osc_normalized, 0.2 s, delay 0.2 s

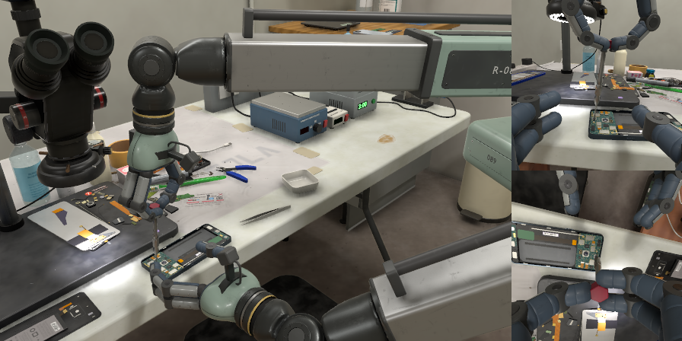R 756 -212 122, 12 -1 -99, 68 73 7, 3, tips 0 -12 129, 12 8 130, -12 9 130. L 725 -150 66, 57 -82 0, -82 -57 0, 70, tips 0 44 144, 12 -43 145, -12 -43 145. Camera 711 415 509, -17 -87 -46, -98 21 -3

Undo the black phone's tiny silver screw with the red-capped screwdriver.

[0.002, -0.002, 0.034, 0.000, 0.000, 0.000, 1.00, 0.000, -0.017, 0.011, 0.000, 0.011, 0.011, 0.000, 0.006, 0.001, 0.000, 0.000, 0.000, 0.000, 0.000, 0.000, -0.10, 0.000, 0.000, 0.000, 0.000, 0.000, 0.000, 0.000, 0.000, 0.000]
